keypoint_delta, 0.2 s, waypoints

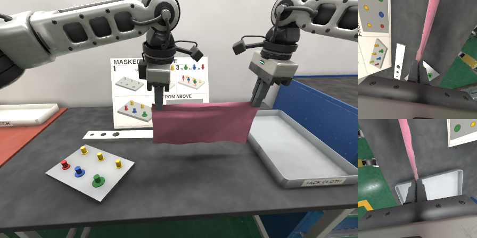R 214 187 392, -6 99 9, -6 -9 99, 3. L -54 186 377, -9 98 16, 5 17 -98, 2. Base. Camera 1215, 0 53 85, 100 0 0

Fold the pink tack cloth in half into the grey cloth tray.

R500500500501501495500500504 L500500500500500504501501496 B500500500
